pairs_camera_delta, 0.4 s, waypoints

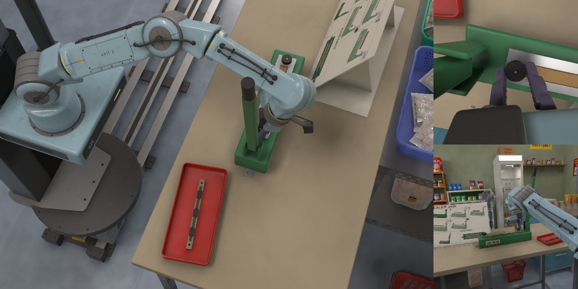R 116 -31 1406, -31 45 84, -6 -89 45, 27. Base. Camera 1329, -3 -46 -89

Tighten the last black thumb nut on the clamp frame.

position x=-1 y=+2 z=-1 rotation rx=-0.2 ry=+2.5 rz=+5.1 grip=-6 | base forward=+0 left=+0 turn_left=+0.0
